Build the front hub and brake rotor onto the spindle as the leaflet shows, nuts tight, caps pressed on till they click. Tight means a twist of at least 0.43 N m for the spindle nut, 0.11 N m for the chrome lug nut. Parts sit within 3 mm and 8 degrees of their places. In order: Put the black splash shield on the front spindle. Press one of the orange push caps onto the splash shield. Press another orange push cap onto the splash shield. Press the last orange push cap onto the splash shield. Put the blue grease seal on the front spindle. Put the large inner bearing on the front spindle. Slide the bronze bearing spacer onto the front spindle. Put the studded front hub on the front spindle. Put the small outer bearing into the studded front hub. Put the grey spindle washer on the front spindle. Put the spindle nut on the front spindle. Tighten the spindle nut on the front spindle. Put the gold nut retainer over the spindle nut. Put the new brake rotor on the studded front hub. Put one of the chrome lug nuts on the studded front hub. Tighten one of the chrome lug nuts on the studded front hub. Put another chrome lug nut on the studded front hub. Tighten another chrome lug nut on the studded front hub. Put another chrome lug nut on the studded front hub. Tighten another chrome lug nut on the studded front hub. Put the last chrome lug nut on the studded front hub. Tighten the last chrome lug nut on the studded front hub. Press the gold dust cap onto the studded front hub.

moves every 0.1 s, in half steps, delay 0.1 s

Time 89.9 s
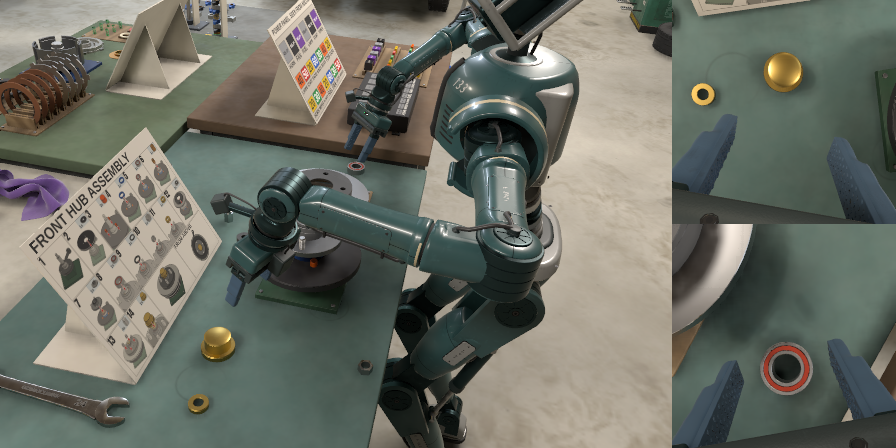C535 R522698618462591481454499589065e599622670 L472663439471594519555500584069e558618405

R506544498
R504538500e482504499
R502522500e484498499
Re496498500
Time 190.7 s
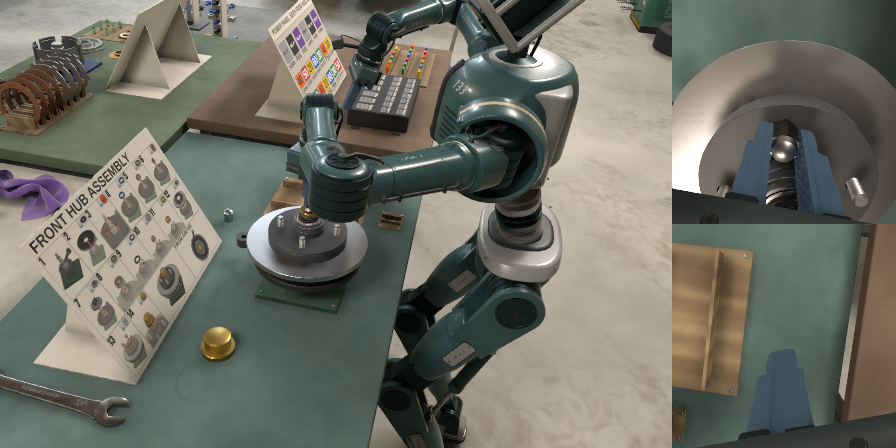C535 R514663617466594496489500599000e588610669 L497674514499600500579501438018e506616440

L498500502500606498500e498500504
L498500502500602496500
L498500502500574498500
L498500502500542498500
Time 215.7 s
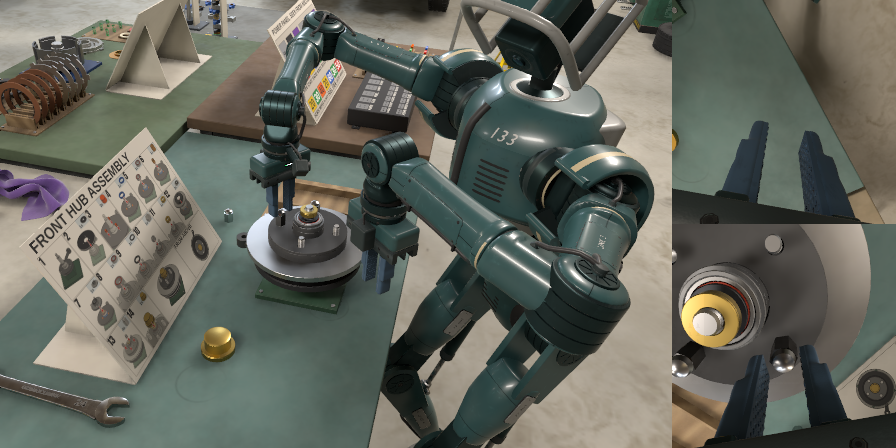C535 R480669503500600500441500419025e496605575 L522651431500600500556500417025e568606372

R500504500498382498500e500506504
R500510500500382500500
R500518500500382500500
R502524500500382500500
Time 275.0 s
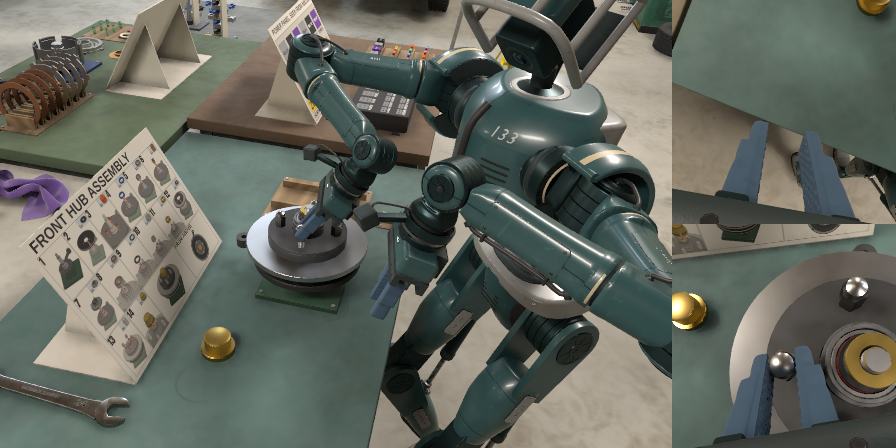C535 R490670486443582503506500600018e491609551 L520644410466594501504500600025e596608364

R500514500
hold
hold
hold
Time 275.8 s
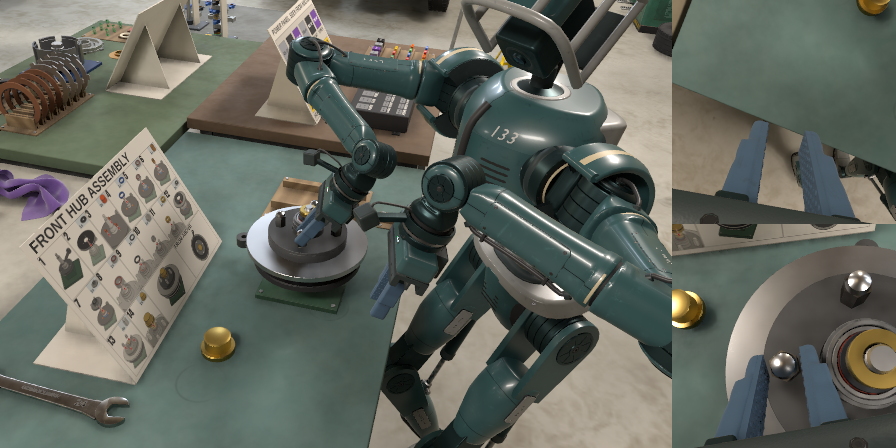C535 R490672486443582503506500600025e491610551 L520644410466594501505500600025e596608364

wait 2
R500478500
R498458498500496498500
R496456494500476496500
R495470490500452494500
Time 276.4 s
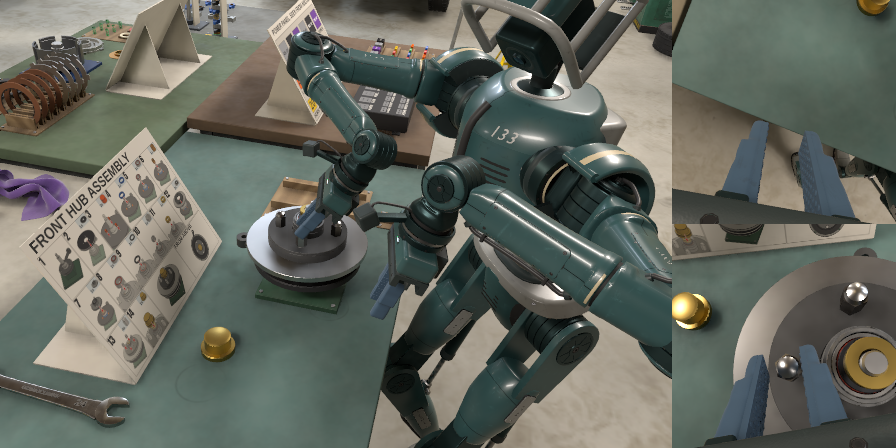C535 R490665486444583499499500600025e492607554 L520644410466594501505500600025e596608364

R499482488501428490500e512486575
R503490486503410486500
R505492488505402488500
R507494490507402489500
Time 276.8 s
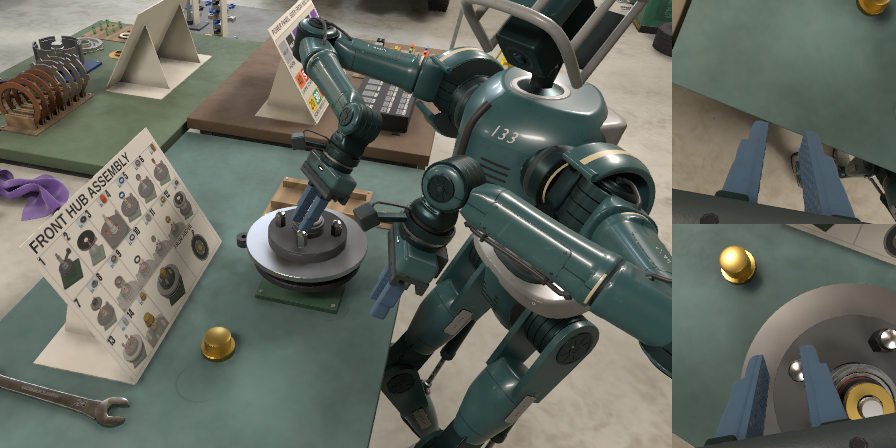C535 R490662483457587475449500586025e494605567 L520644410466594501505500600025e596608364

R507494492509404491500
R507492492511404493500
R506492496512402497500
R506492498512402497500
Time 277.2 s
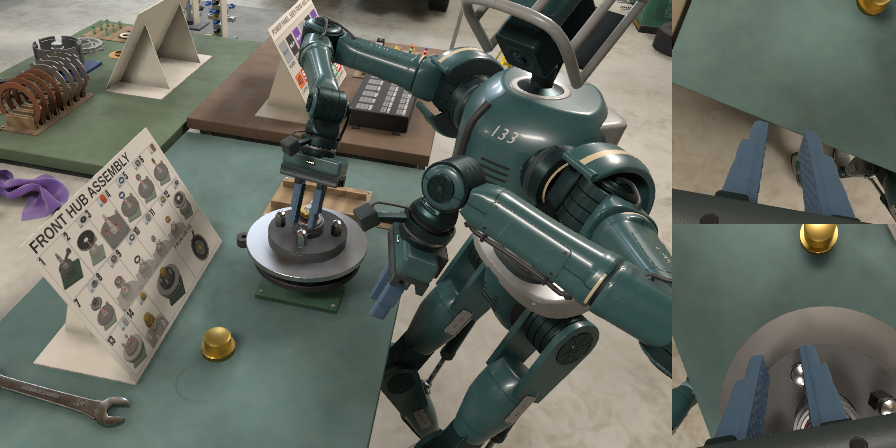C535 R491660482491592461403500524025e497609578 L520644410466594501504500600025e596608364

R506494500512402499500
R506494500512400503500e487504463
R504494500512398505500
R500492502511396509500
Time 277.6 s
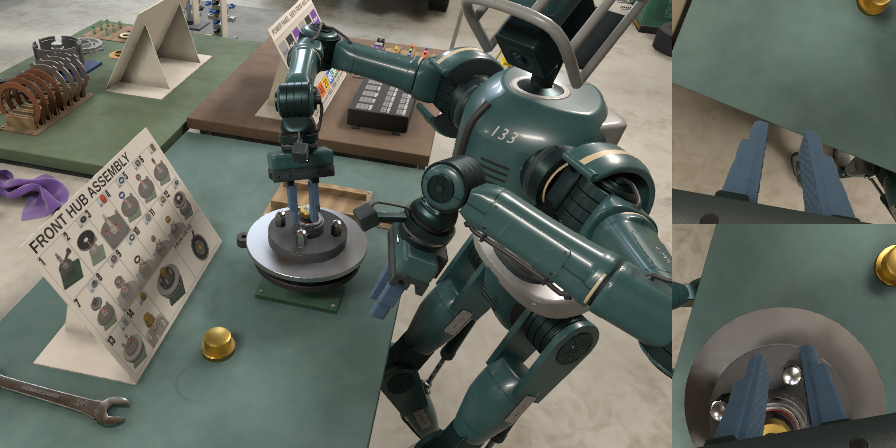C535 R492659482512595470408500462025e495610574 L520644410466594501504500600025e596608364

R498492504509398511500
R496494504509398513500
R496494504507398513500e494488453
R494494502503398514500
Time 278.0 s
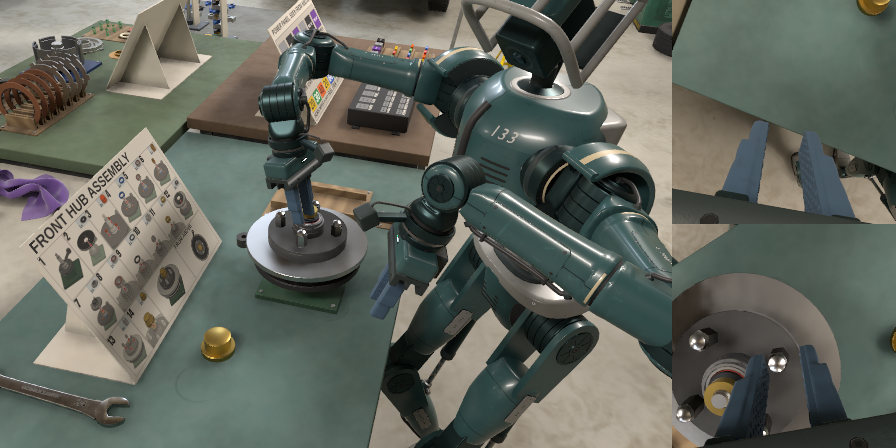C535 R492657483520598493468500405025e492610560 L520644410466594501504500600025e596608364

R494496502501400514500
R492496501499400514500
R492496499495398514500
R492498497493398513500
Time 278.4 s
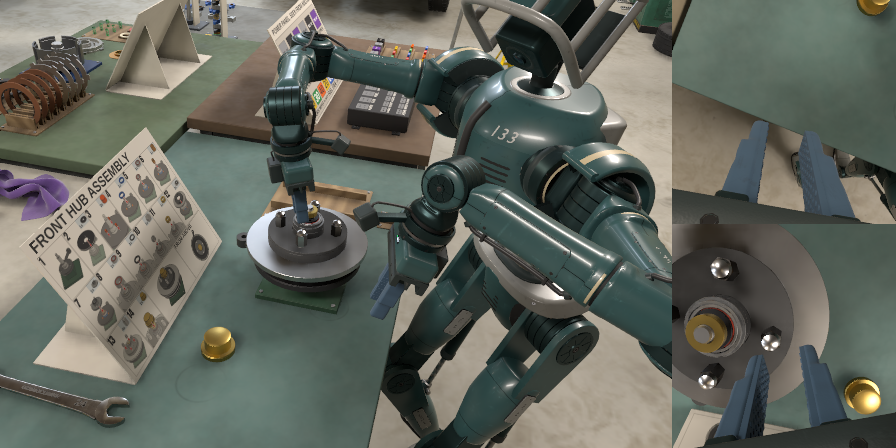C535 R490656483510599504540499408025e491609555 L520644410466594501505500600025e596608364

R494500498491400511500e500500500
R494500496489406509500
R494510496492432505500
R494524496496464504500
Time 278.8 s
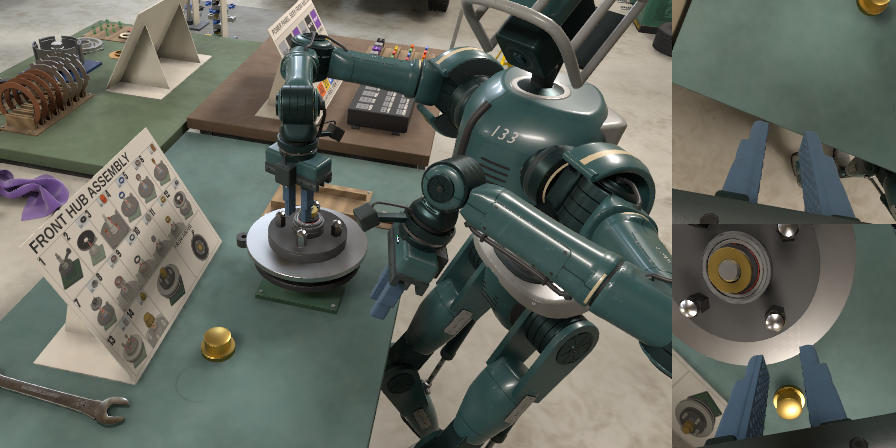C535 R489657482501600501587500451025e491610556 L520644410466594501505500600025e596608364

R496524498498486502500
hold
R500502500
hold
hold
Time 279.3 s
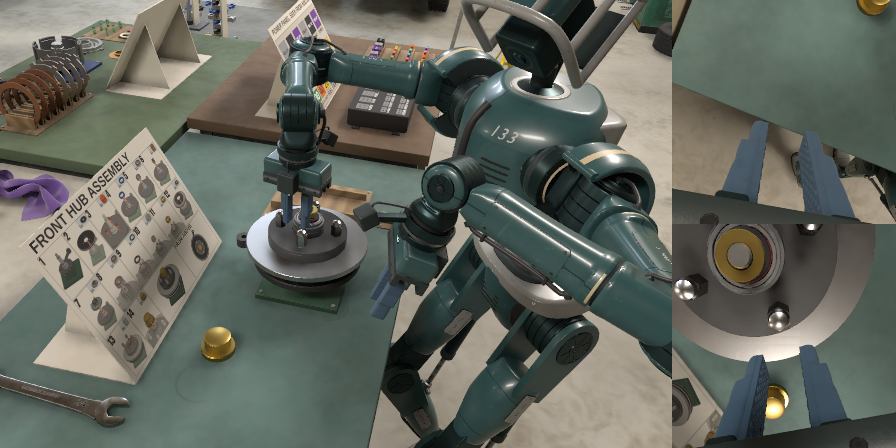C535 R488660482500600500590500457025e491612556 L520644410466594501504500600025e596608364

R505510510500508500500
R512524523500520500500
R512536527500520500500
R509540519500512500500
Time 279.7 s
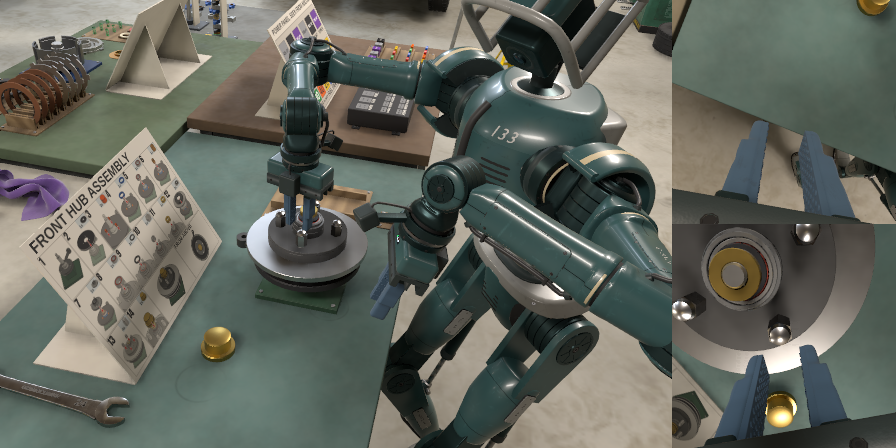C535 R490665485500600500585500448025e491614560 L520644410466594501505500600025e596608364

R505540508500506498500 L500500500
R502540502
R500528500
hold
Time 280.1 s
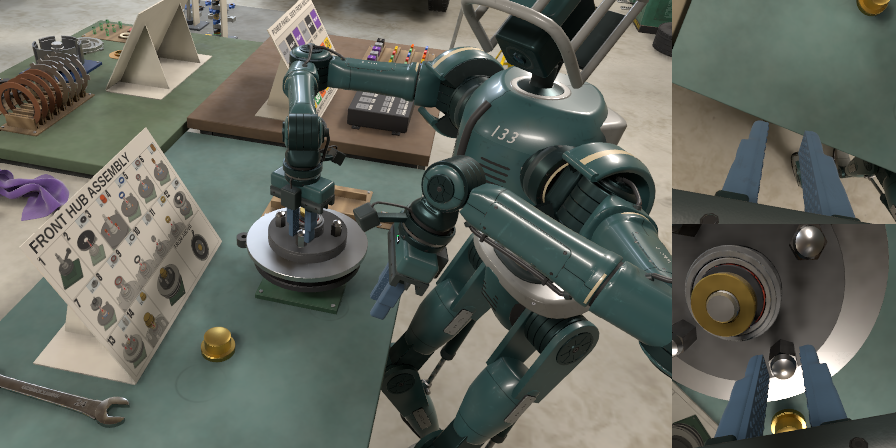C535 R491672486501600500584499446025e491618561 L520644410466594501504500600025e596608364

hold
R500498500500500500475
hold
hold
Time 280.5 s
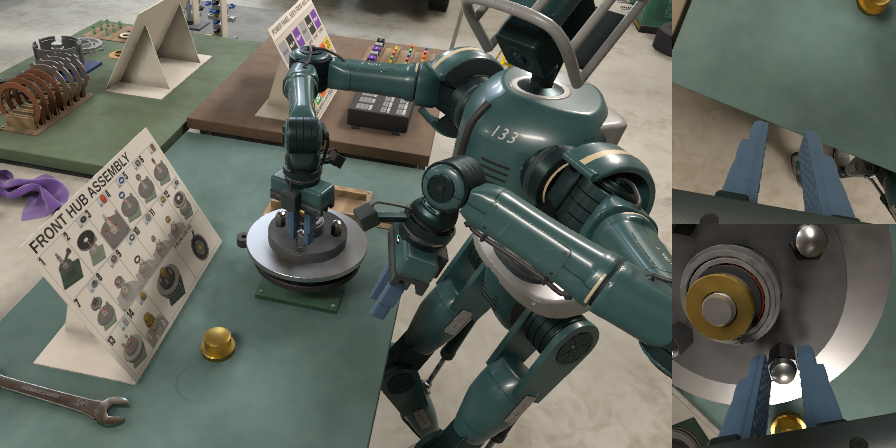C535 R491672486501600500584499446019e491618561 L520644410466594501505500600025e596608364

hold
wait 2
R500500500500550500500
R500500500502598500500e500490498
R500500500502618500500
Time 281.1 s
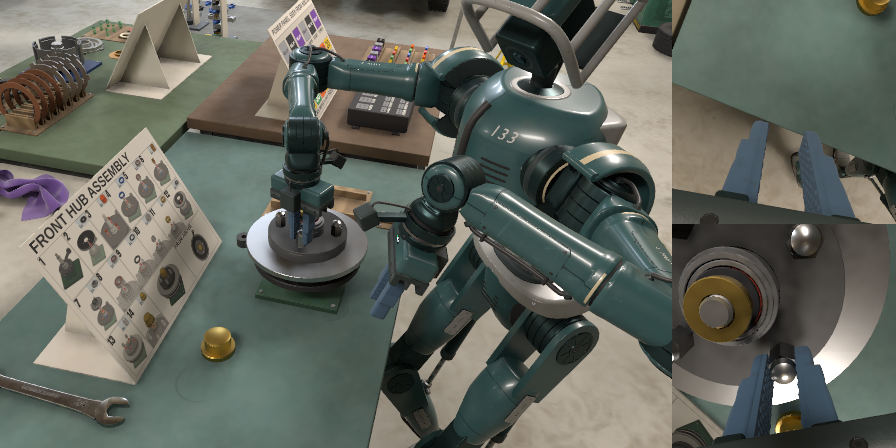C535 R491672486501600500568499427018e491618561 L520644410466594501505500600025e596608364

R500500502502620500500
R500500502502622500500
R500500502502622500500
R500500500502624500500
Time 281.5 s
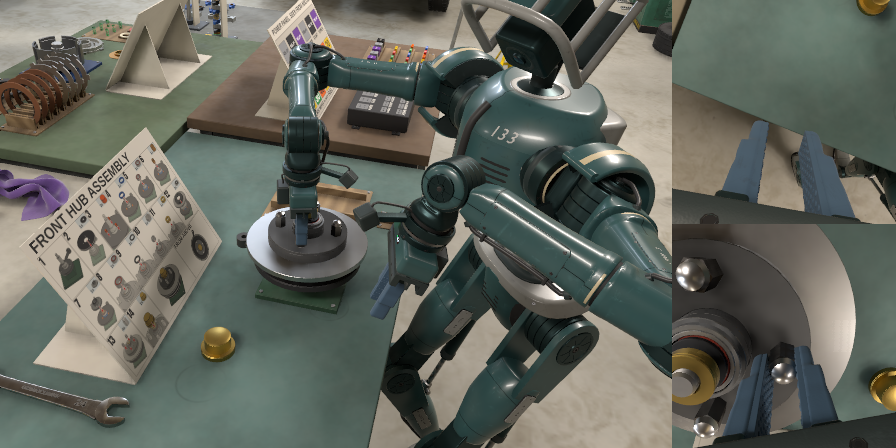C535 R491673487500600499487499401018e491617562 L520644410466594501504500600025e596608364

R500502500502622500500
R500502500502622500500e500490498
R500502500504622498500
R500502500504620498500
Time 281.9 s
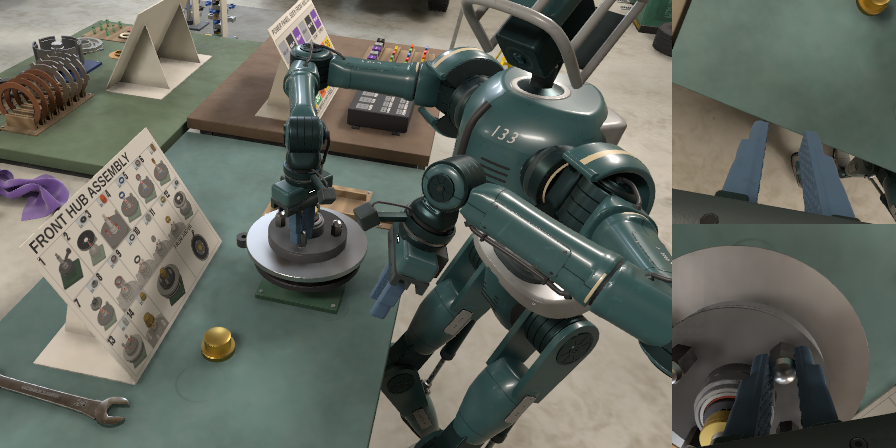C535 R491673487500600499415499448018e492616562 L520644410466594501505500600025e596608364

R500502500502622498500
R500502500502622498500
R500502500502620498500
R500502500502620498500
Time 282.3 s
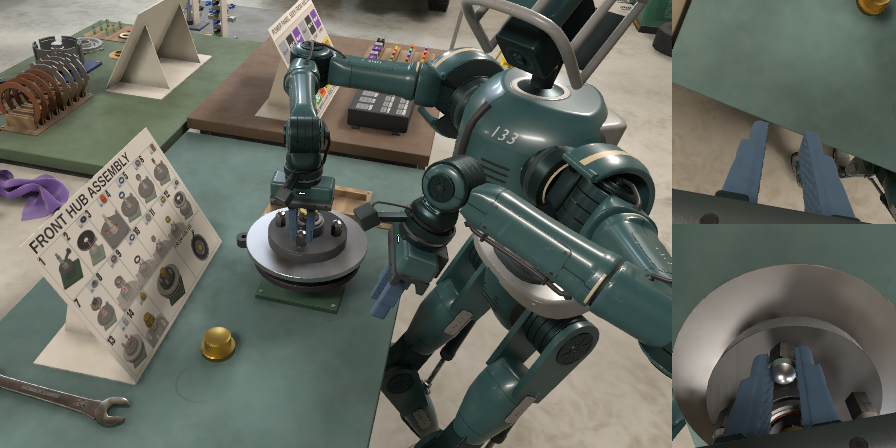C535 R491673487500600499403500524018e491616562 L520644410466594501505500600025e596608364

R500502500502622498500e500490498
R500502498502624498500
R500502498502620498500
R500502498502620498500
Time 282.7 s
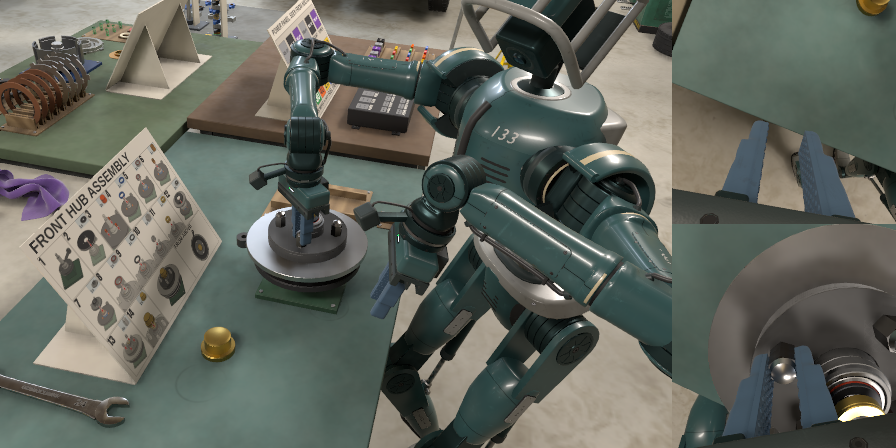C535 R491673487500600499468500595018e492614561 L520644410466594501505500600025e596608364

R500502498502622498500
R500502500502622498500
R500502500502620498500
R500502500502622498500e500492498
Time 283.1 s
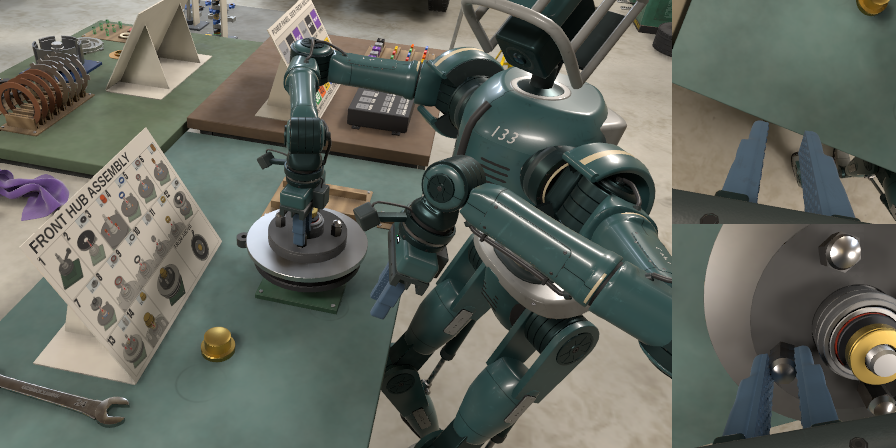C535 R491673486500600500553501585018e492614561 L520644410466594501505500600025e596608364

R500502500502614498500
R500502500502572498500
R500502500500526498500
hold
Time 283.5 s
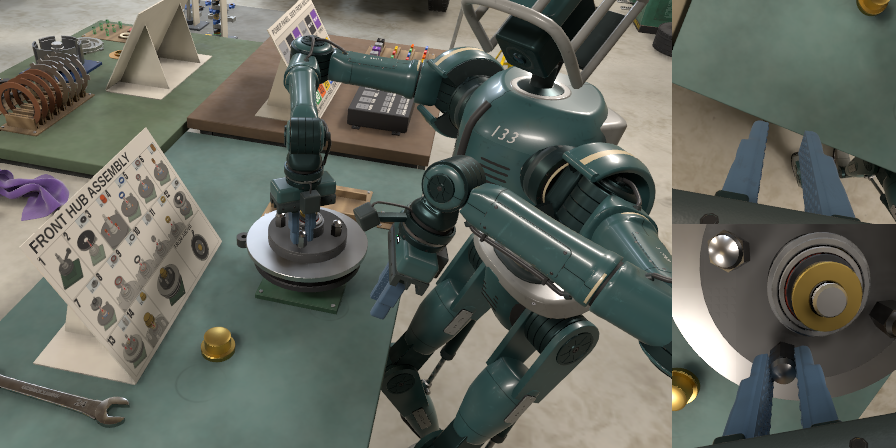C535 R491673486499600500594501535018e492613561 L520644410466594501504500600025e596608364

hold
R500502500500500498510
R500502500500500498507
hold
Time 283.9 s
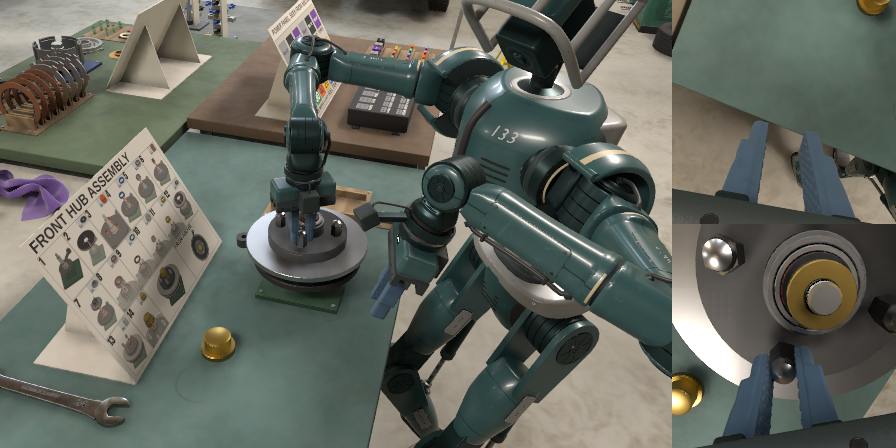C535 R491673486500600500594500534024e492613561 L520644410466594501504500600025e596608364

hold
R500498500500492500500
R500488500500452500500
R500478500500408500500
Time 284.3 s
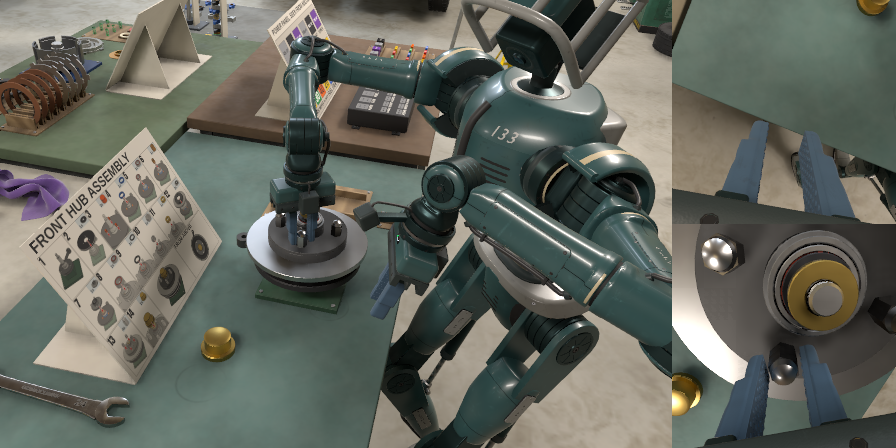C535 R491673486500600500593500536025e492613561 L520644410466594501504500600025e596608364

R500476500500386500500
R500482500498382500500
R500490500498380500500
R500498502500380500500e500502502
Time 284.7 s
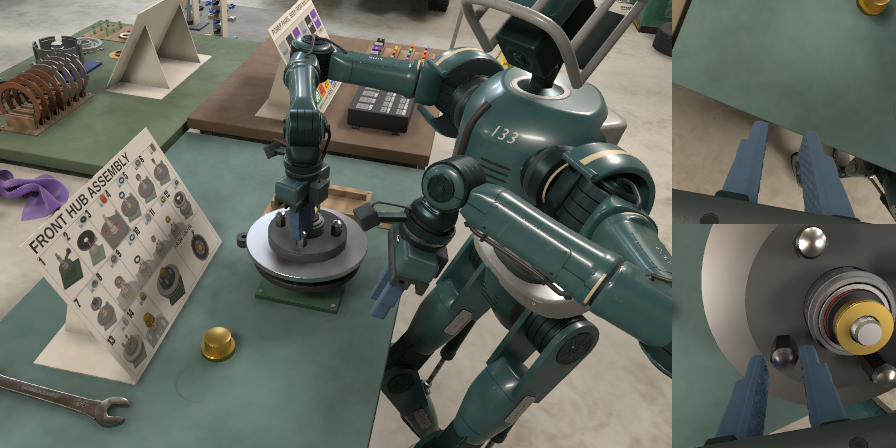C535 R491668486500600500533500594025e492613561 L520644410466594501504500600025e596608364

R500500502500382500500
R500500500498382500500
R500500500498380500500
R500500502498382500500
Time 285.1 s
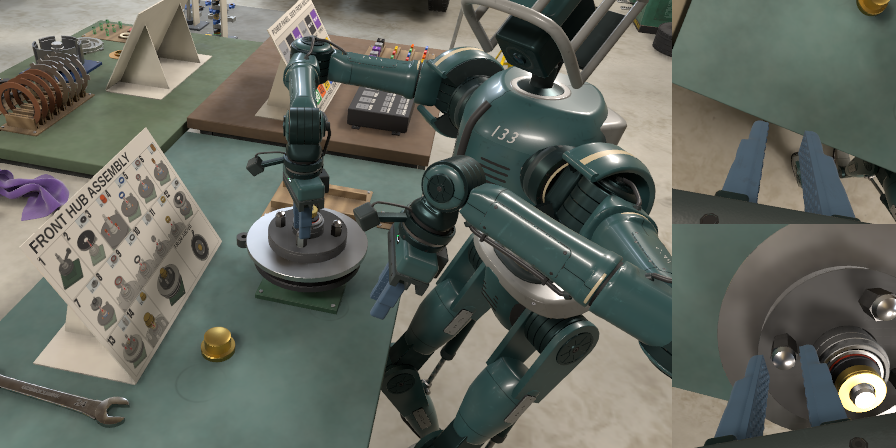C535 R491668486500600500449501586025e492614561 L520644410466594501505500600025e596608364

R500500502500382500500e500500500
R498500500500380500500
R498500498498380500500
R498500500498382500500
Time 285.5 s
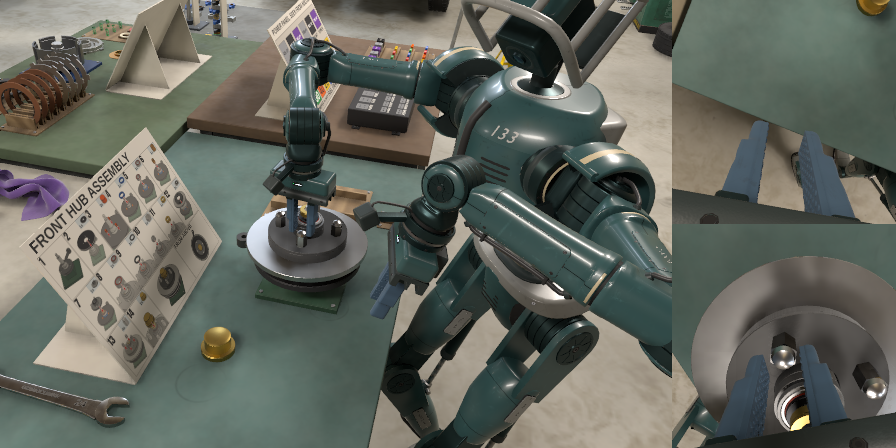C535 R491668487500600500401500516025e491615561 L520644410466594501505500600025e596608364

R500502502498382500500
R500500500498380500500
R500500498500380500500
R498500498500382500500e500496500
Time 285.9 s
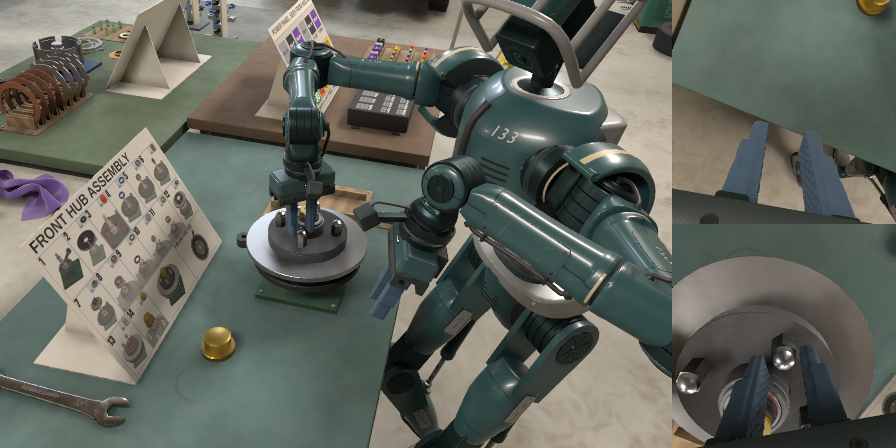C535 R491668487500600499425500434025e491617561 L520644410466594501505500600025e596608364

R500500500500382500500
R500500500498382500500
R500506498498382500500
R500514500500380500500
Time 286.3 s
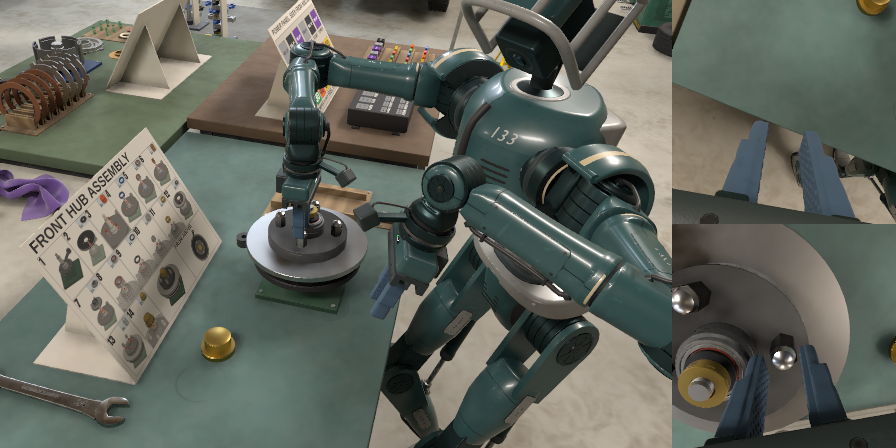C535 R491668486500600499501499400025e491617561 L520644410466594501505500600025e596608364

R500522500500380500500
R500524498500390500500
R500516500500430500500
R500506500500474500475
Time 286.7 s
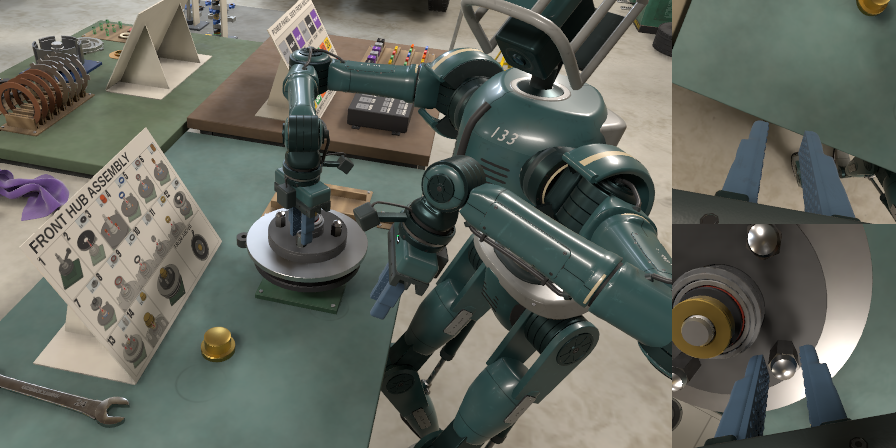C535 R491672486500600500569500428025e491620561 L520644410466594501505500600025e596608364

hold
hold
R500500500
hold
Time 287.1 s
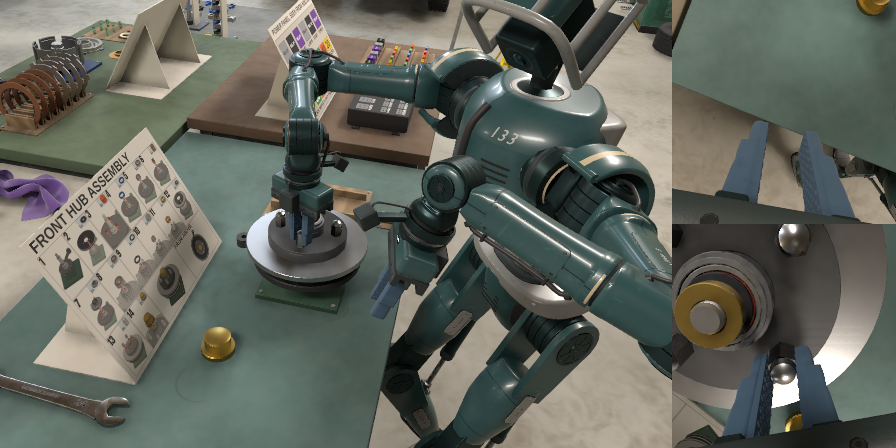C535 R491673486500600500577500436018e491620561 L520644410466594501505500600025e596608364

hold
R500500500500548500500e500494502
R500500500500596500500
R500500500500618500500
R500500500500618500500
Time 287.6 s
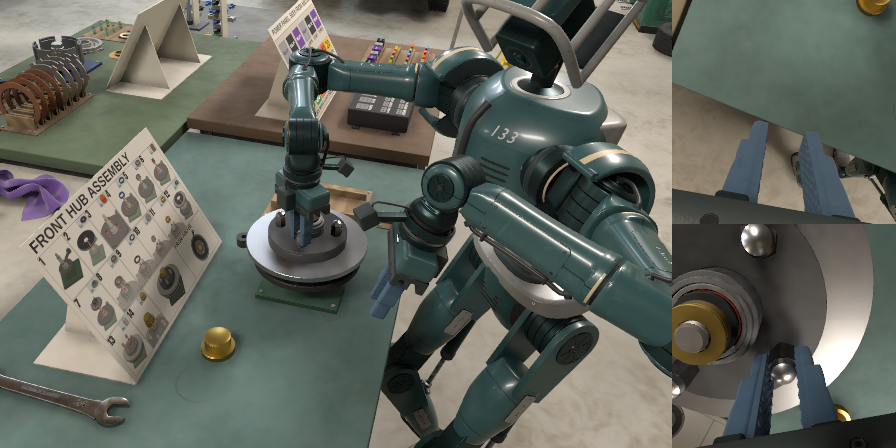C535 R491673486500600500542500409018e491619561 L520644410466594501504500600025e596608364

R500500500502620500500
R500500500502618500500e502494500
R500500500502618500500
R500500500502618500500
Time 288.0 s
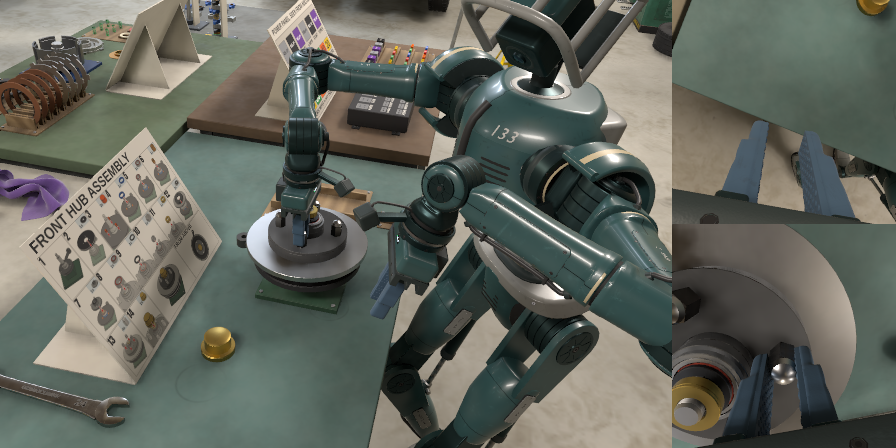C535 R491673487500600499457499410018e491619562 L520644410466594501505500600025e596608364

R502500500502620498500
R502500500502620498500
R502500500502618498500
R500500500502618498500e500492498
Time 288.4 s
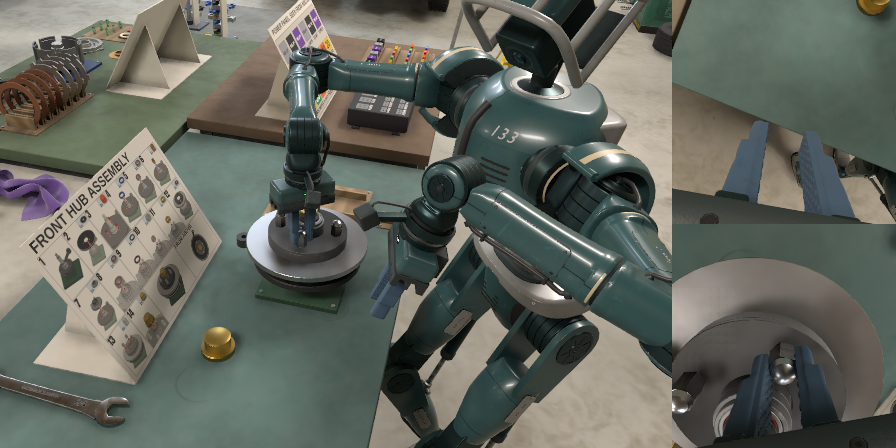C535 R491673487500600499403499476018e491619562 L520644410466594501504500600025e596608364

R500500498502616498500
R500500498502620498500
R500500498502620498500
R500500498502620498500
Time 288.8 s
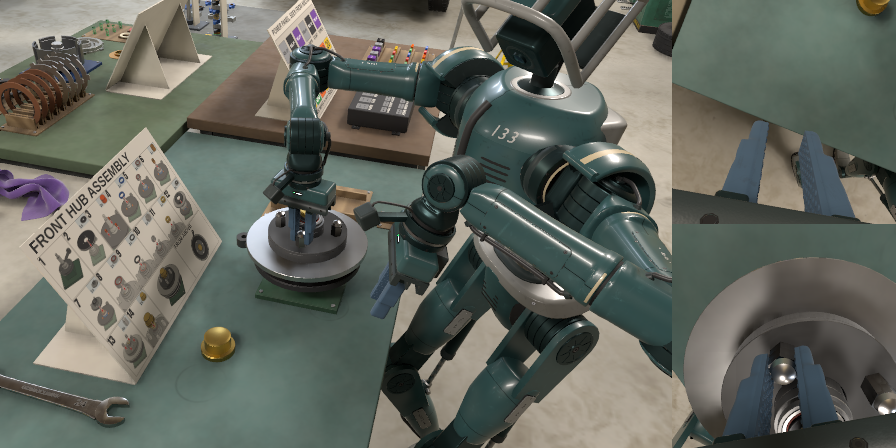C535 R491673487499600499413500549018e491618562 L520644410466594501504500600025e596608364

R500500498502618498500
R500500498502620498500
R500500498502620498500e500492500
R500500498502618498500
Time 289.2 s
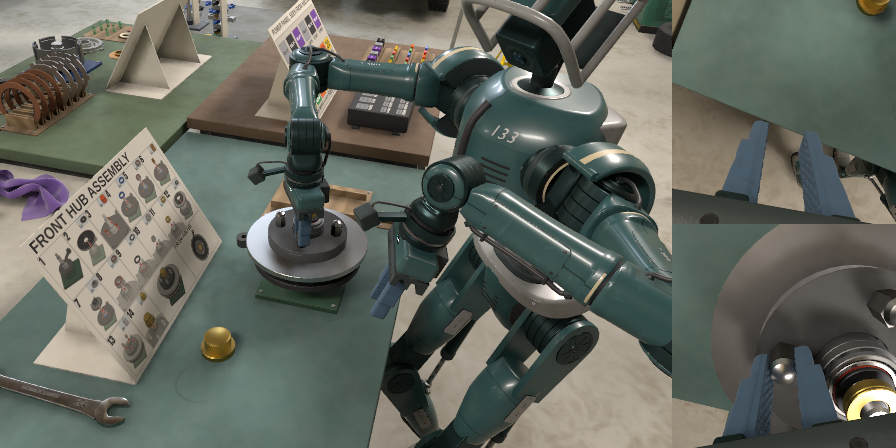C535 R491673487499600500493500600018e491618561 L520644410466594501504500600025e596608364

R498500498502618498500
R498500498500618498500
R498500500500620498500
R498500500502612498500
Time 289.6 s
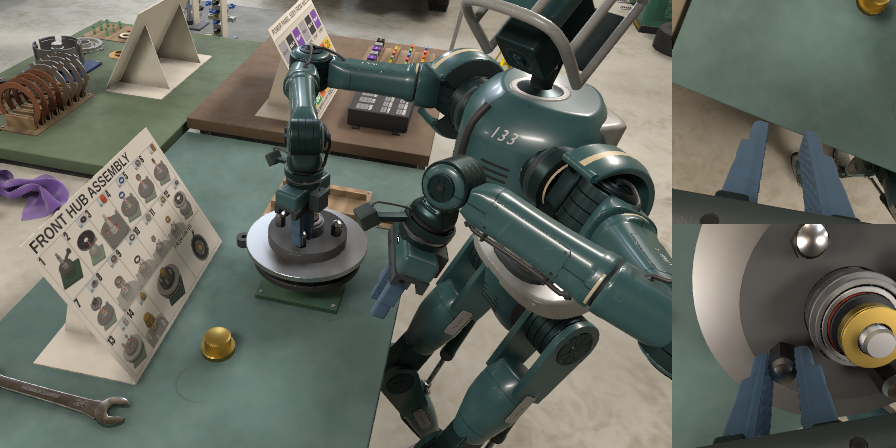C535 R491673486500600500572501570018e491618561 L520644410466594501505500600025e596608364

R500500500500570498500
R500500500
hold
R500500500500500498500
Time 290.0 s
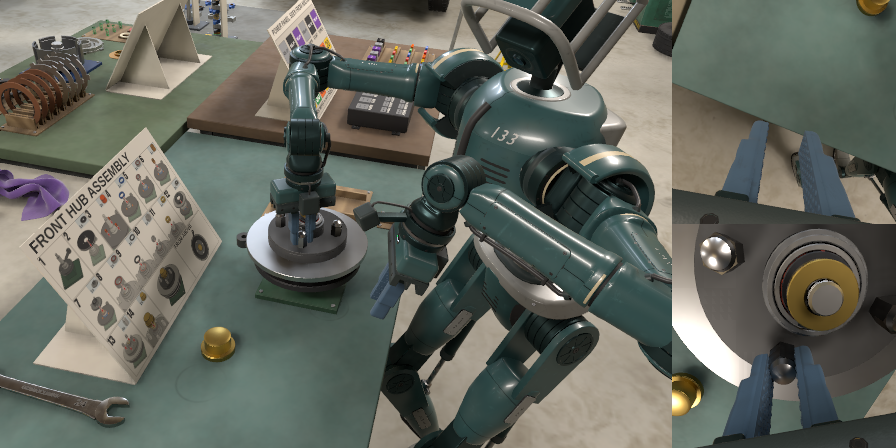C535 R491673486500600500594501535018e491618561 L520644410466594501505500600025e596608364

R500500500500500498510
R500500500500500498508
hold
hold
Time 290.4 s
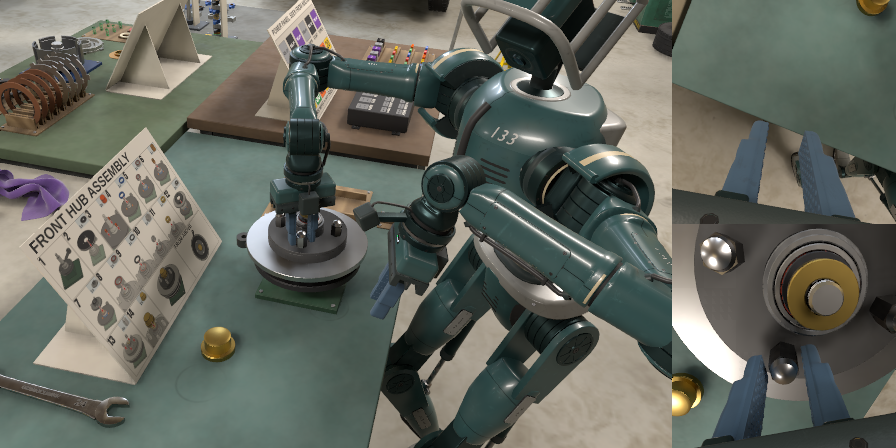C535 R491673486500600500594500534026e491618561 L520644410466594501505500600025e596608364

R500498500500492500500
R500488500500452500500
R500478500500408500500
R500478500498386500500
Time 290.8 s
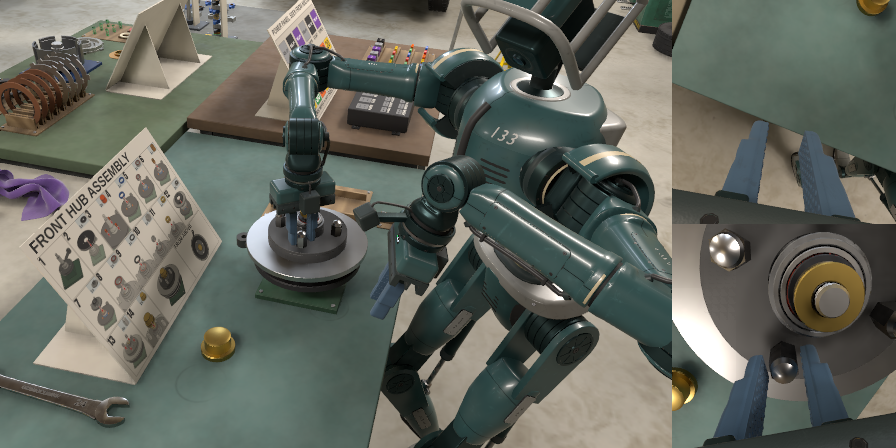C535 R491672486500600500583500556026e491617561 L520644410466594501505500600025e596608364

R500482502498382500500e500492500
R500490502500382500500e500494500
R500496500498380500500e500498498
R500502500498380500500
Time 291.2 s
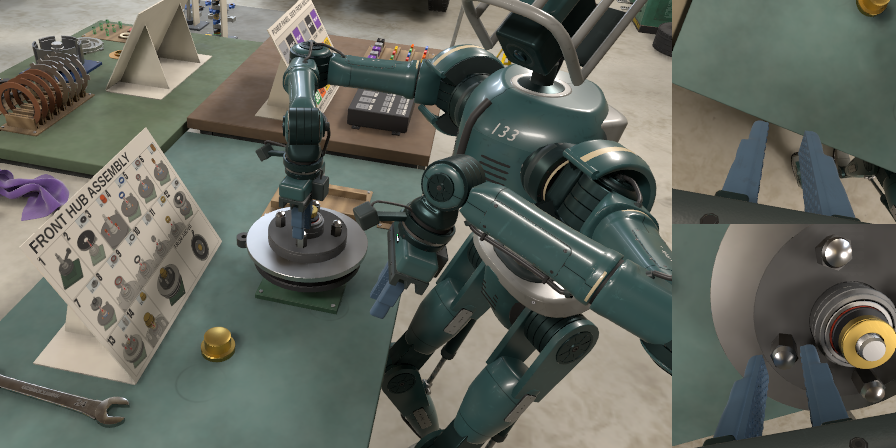C535 R491668486500600500523500597026e491616561 L520644410466594501504500600025e597607364

R498498502498382500500
R500500502500382500500
R500500502498380500500
R500502500498380500500
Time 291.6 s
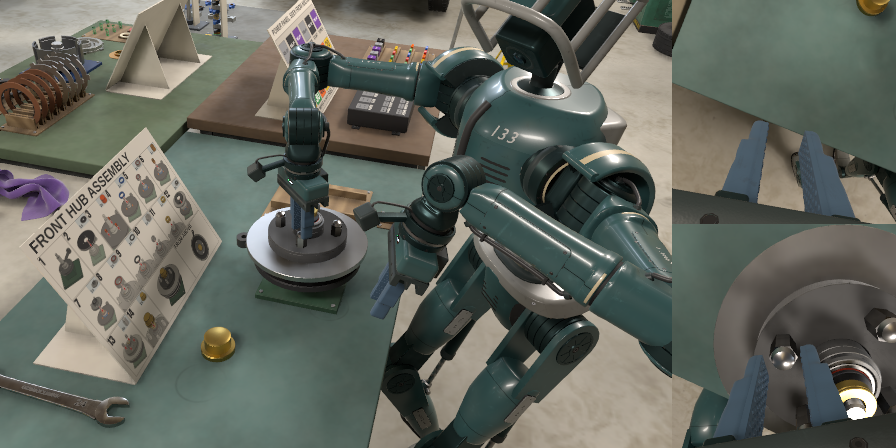C535 R491668487501600500431500573026e491617561 L520644410466594501504500600025e596608364

R500502500498382500500
R500500500498382500500e500498498
R498498500498382500500
R498498500498382502500
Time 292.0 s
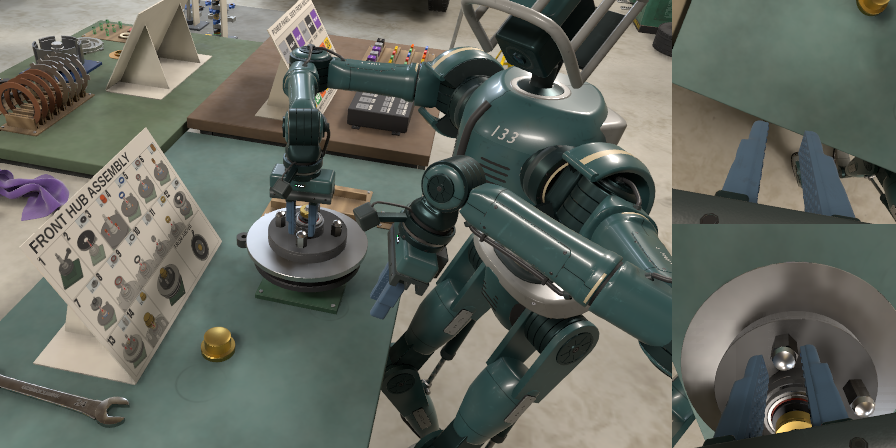C535 R491669487501600500400501505026e491618561 L520644410466594501505500600025e596608364

R498500500498382500500
R500500500500380500500
R500500498500382500500
R500500498498380500500
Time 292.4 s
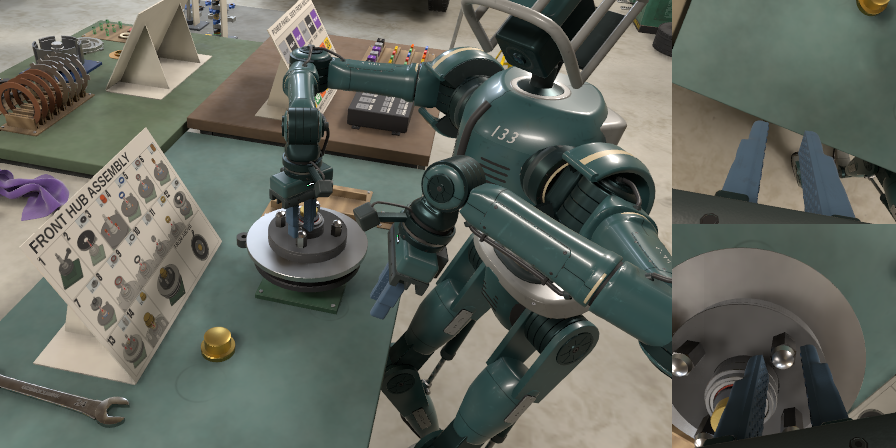C535 R491669487500600500432500427026e491619561 L520644410466594501505500600025e596608364

R500502500498382500500
R500508500500380500500e500500498
R500514500500382500500e498502498
R500520498498380500500e500506498
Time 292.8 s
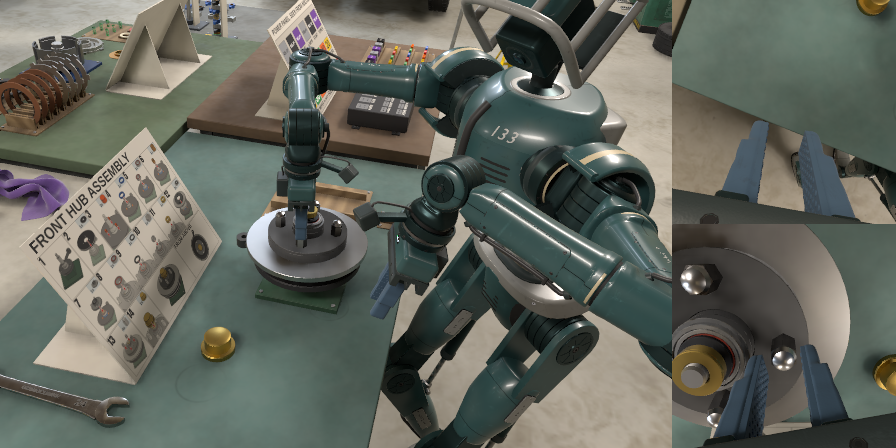C535 R491670486500600500523500403026e491619561 L520644410466594501505500600025e596608364

R500524500498390500500
R500516500500430500500
R500506500500472500474
R500500500500496500500
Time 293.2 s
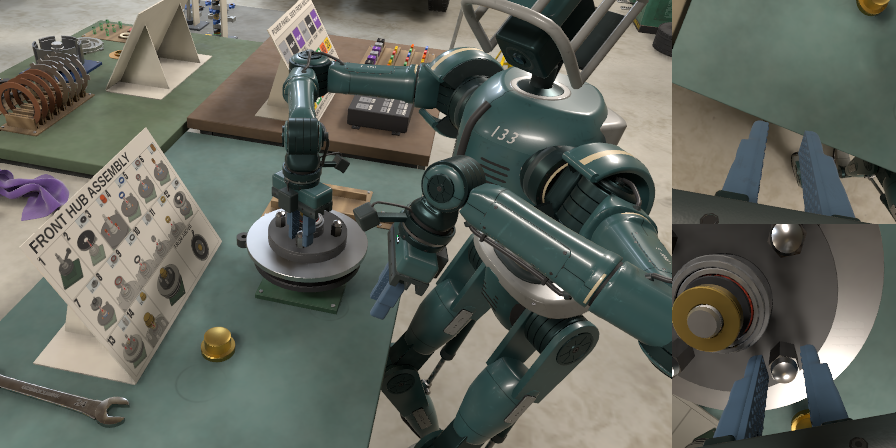C535 R491673486500600500577500436026e491621561 L520644410466594501504500600025e596608364

R500500500
hold
hold
hold
R500500500500548500500
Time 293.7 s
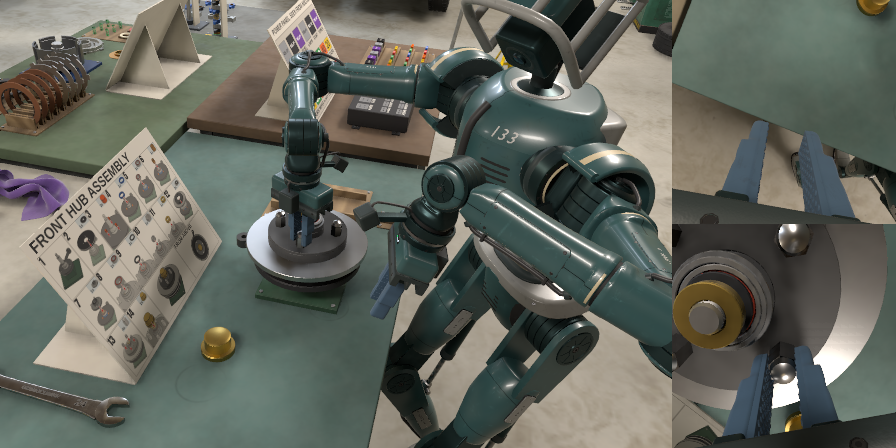C535 R491673486500600500577500436018e491621561 L520644410466594501505500600025e596608364

R500500502502598500500
R500500502502618500500
R500500502502618500500
R500500500502618500500
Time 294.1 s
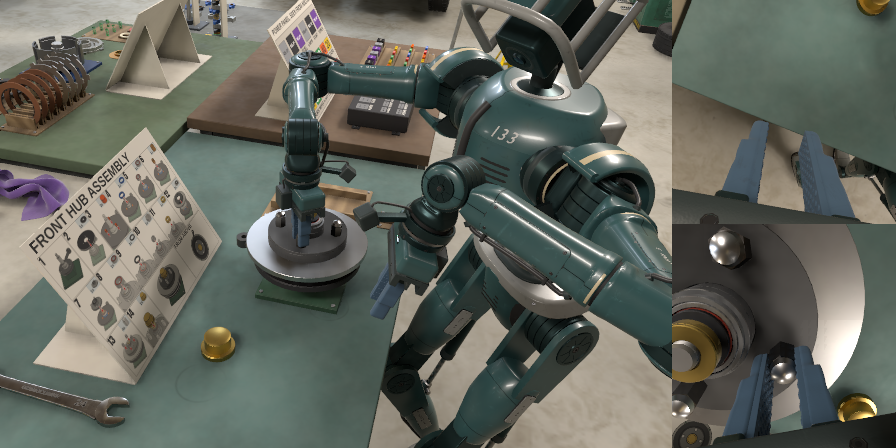C535 R490673486500600500531500405018e491621561 L520644410466594501505500600025e596608364

R502500500502620500500
R502500500502620500500
R502500500502618500500e500496502
R502500500502620498500
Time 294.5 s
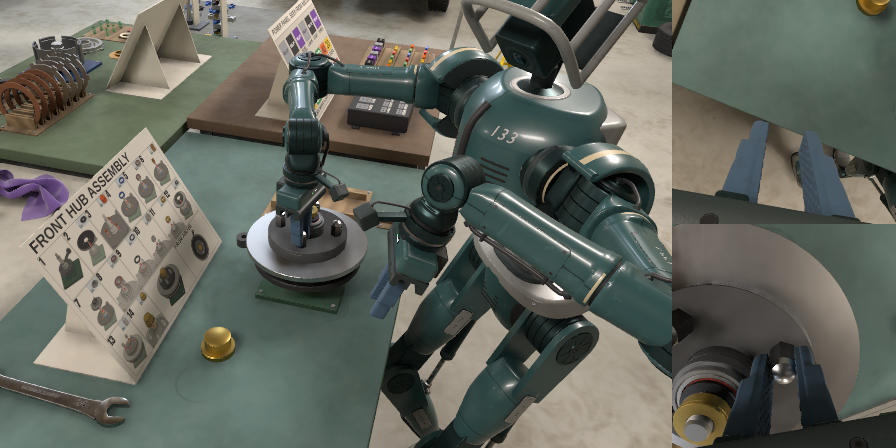C535 R490673487500600499447499415018e491622562 L520644410466594501505500600025e596608364

R502500500502618498500
R502500498502618498500
R502500498502620498500
R500500498502618498500e498492494
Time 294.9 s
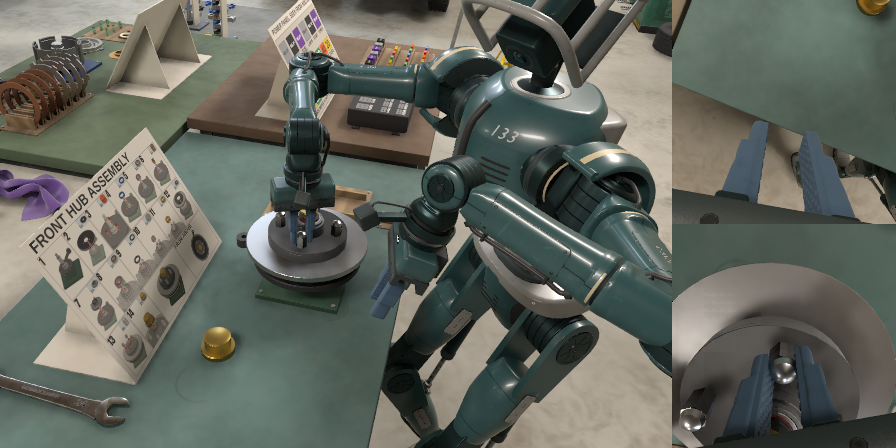C535 R491674487500600499400500497018e491622562 L520644410466594501505500600025e596608364

R500500498502620498500
R500500498502618498500
R500500498502618498500
R500500498502618498500
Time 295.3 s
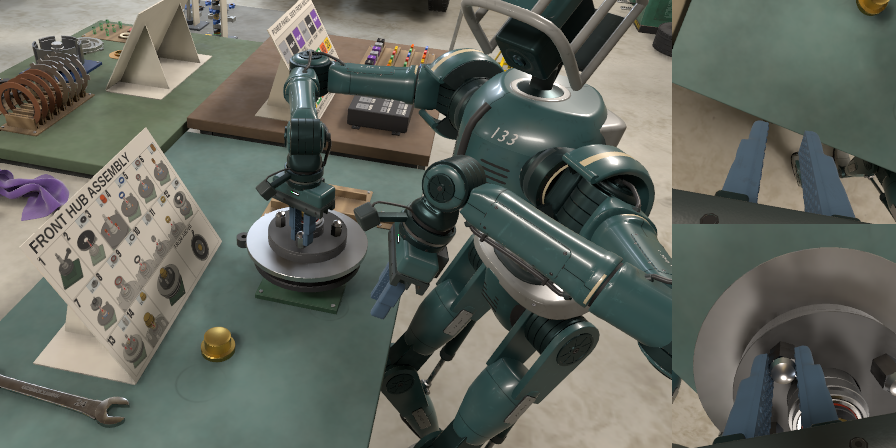C535 R491674487500600499433500575018e491621562 L520644410466594501505500600025e596608364

R500500498502620498500
R498500498502620498500
R498500498500618498500
R498500498500620498500
